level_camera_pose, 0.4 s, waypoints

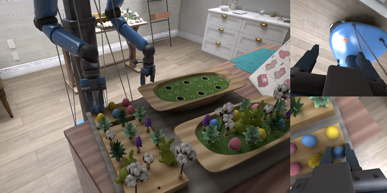R -183 489 620, 16 82 -55, -96 0 -28, 32. L 31 657 1114, 0 100 0, -59 0 -81, 94. Base. Camera 1339, 1 57 82, 100 -2 0
R454622405516582445404500472032 L508664528500600500441500419094 B500500500

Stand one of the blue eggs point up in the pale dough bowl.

R461610407518582446405500468030
